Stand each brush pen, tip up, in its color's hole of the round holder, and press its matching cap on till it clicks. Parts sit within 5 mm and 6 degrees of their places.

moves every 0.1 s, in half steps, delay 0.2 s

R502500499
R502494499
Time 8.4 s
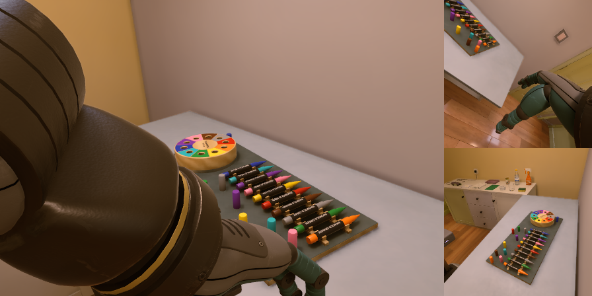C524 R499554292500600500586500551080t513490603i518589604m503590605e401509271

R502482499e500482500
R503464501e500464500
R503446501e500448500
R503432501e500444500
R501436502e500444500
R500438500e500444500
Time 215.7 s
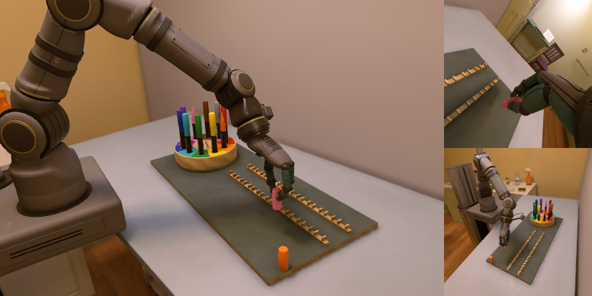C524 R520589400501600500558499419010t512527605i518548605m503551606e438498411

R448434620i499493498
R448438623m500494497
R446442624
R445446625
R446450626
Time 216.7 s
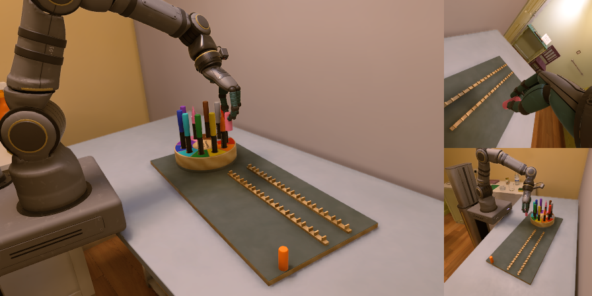C524 R499565449500600500558499419009t513527605i518547606m503551605e425492421

R443474633
R442480631
R442486631
R442494631
R442502631
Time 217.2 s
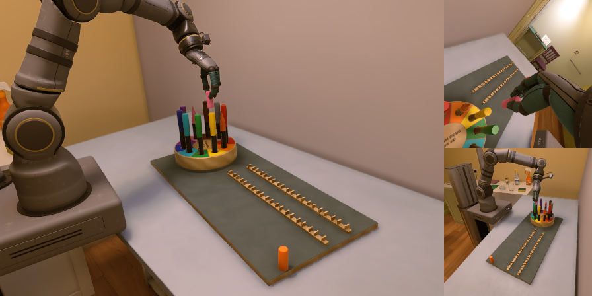C524 R487558476500600500558500419009t513527605i518548605m504551606e430496430

R446514624
R452526610t501510497i499495498m500494497
R464534585t502511497i499494498
R475534556t502512496
R487526528
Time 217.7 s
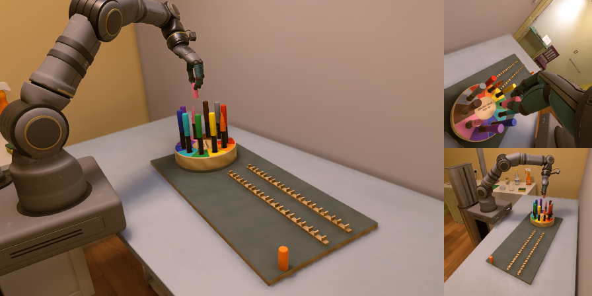C524 R476559501500600499558500419009t513527605i518548605m504551606e433508447

R495514511t501509498i499496499m500496499
Rt500508498
Rm500496498
Rm500495498
hold
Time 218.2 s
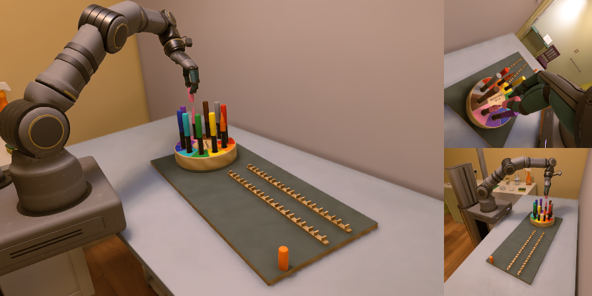C524 R472564509500600500558500419009t514527605i518548606m504551606e433513453

hold
hold
hold
R502498496
hold
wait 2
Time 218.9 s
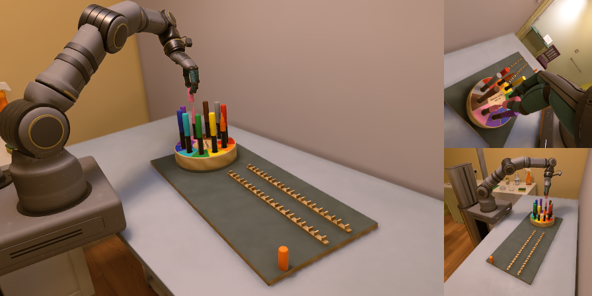C524 R472564509500600500558500419009t514527605i517548606m503551606e433513453

R503504498
R503510498
R505520497
R505528497
R503534498
R502538499
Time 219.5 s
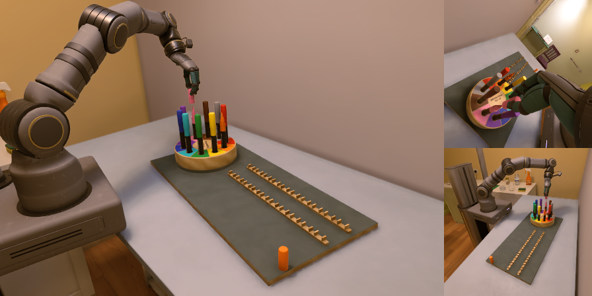C524 R473565509500600500558500419009t514527605i517548606m503551606e434513453

R502538499
R502536499
R502534499
R502530499
R502522499
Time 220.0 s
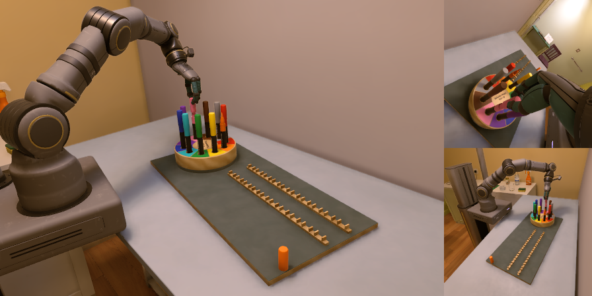C524 R473573509500600500558500419009t514527605i517548606m503551606e435515454

R501516497
Rt499509497i500495498
Rt499510497
Rt499512496i500494498m501495498
hold
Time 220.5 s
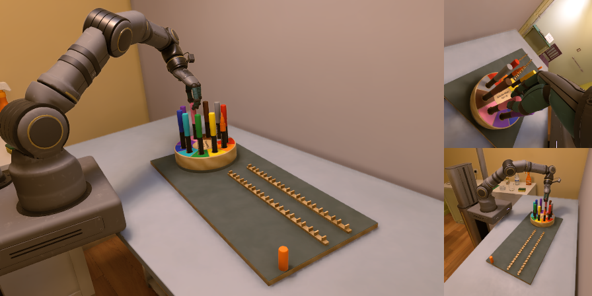C524 R473576509500600500558500419009t513527605i517548605m503551605e435516454

hold
R502504499t500506498i500497499m500497499
R502502499t500499500i499500500m499500500
R502500499i500501500m500501500
R502498499t500499500i500502500m500502500
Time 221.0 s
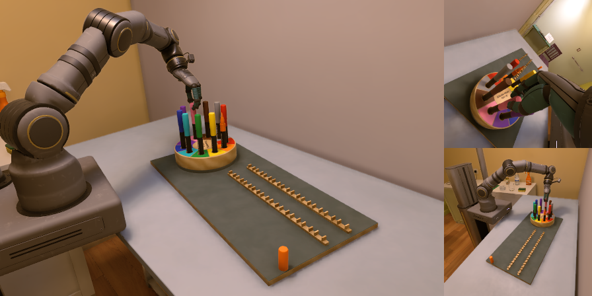C524 R473577508500600500558500418009t513527604i518547605m504551605e435516454

R500496500t500499500i500503500m500503500
R500494500t500498500i500503500m500503500
R500486500t500491500i500511500m500509500
R502474499t500492500i500512500
R504450492500502500500
R508428480t500498500m500503500
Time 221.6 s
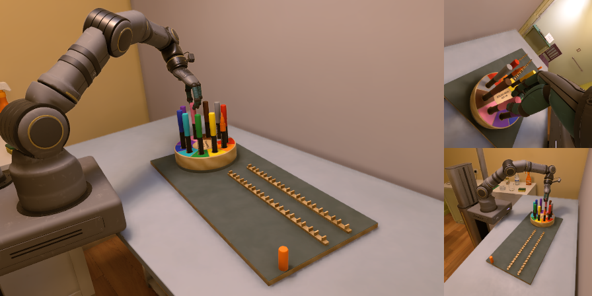C524 R473576509500600500558500419018t513523605i518552605m503555605e435515454

R518420452
R525426420500502500500
R532450391
R537474373500504500500
R540496364
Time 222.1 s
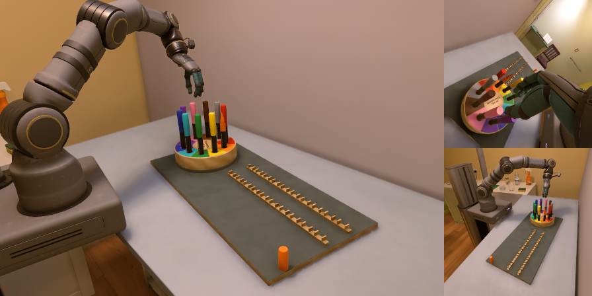C524 R475564503500600500557500418032t513517605i518562605m503562605e434509448

R542512363500504500500
R542522363500504500500
R542528363
R542532363498504501500
R543534364
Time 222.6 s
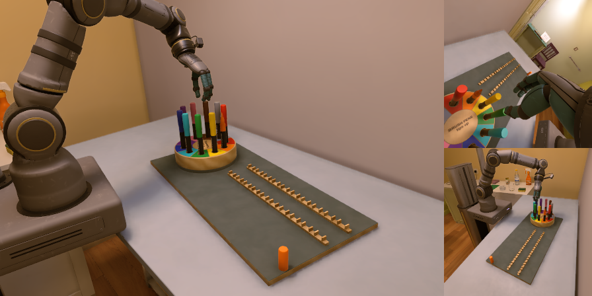C524 R483562477500600500556500417032t513517605i518562605m503562605e430497430

R544538366498504501500
R544540366
R545540368
R545542368500502500500
R547544369
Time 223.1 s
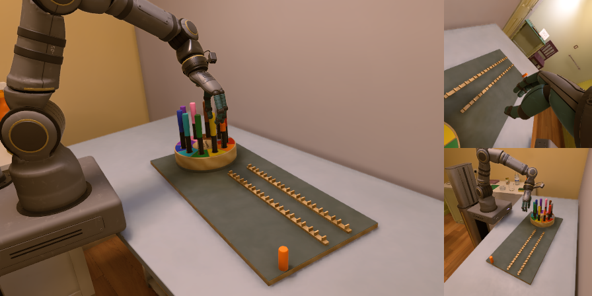C524 R492569450500600500554500416032t513517605i518562605m503562605e424492420

R547544369500504500500
R547546369
R547546369
R545548370
R548548371499502498500
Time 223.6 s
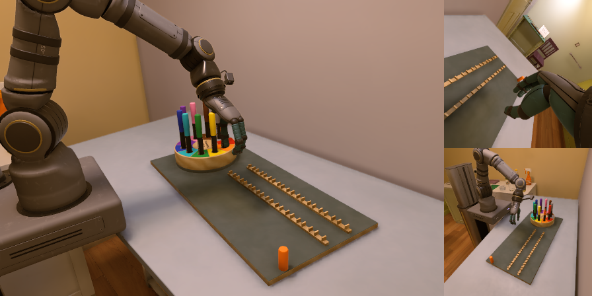C524 R501578424500600500552500415032t513517605i518562605m503562605e424491415

R548548371
R549550373499502498500
R547550374500502500500
R547552376
R544552388
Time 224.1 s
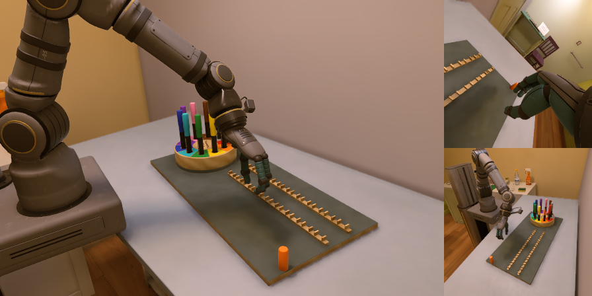C524 R509587401500600500551500414032t513517605i518562605m503562605e432494410

R539550401
R528540428
R518528452
R510516476
hold
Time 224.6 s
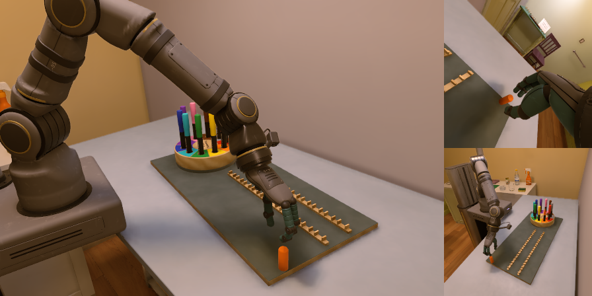C524 R518597378499600500550501414032t513517605i518562605m503562605e443501403

hold
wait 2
R500500500
R500502500t500504500i500497500m500497500
R502512499t500507500i500495500m500495500
R503524498
